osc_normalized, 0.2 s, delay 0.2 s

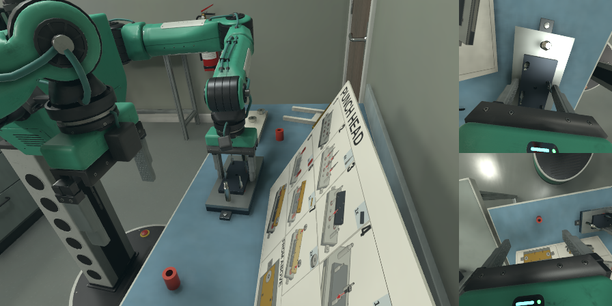R 467 -351 213, 0 0 -100, 0 100 0, 110. L 527 -53 34, -1 -1 -100, -100 1 1, 70. Base. Camera 708 -582 454, -29 79 -54, 96 26 -13

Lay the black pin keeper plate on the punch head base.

[0.000, 0.000, 0.000, 0.000, 0.000, 0.000, -1.00, 0.003, -0.003, 0.150, 0.002, -0.003, 0.015, -0.27, 0.000, 0.000, 0.000]
